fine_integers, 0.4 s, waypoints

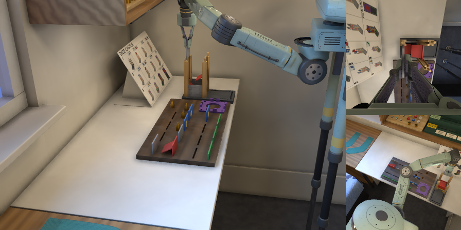R 756 -238 272, 0 -7 -100, -100 0 0, 4. Base. Camera 410 1566 770, 21 -88 -43, -98 -22 -3
75584,-23775,27178,21818,-21921,700,393,0,0,0

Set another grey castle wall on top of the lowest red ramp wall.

75574,-23998,21244,22137,-22249,2,0,-4,3,-1
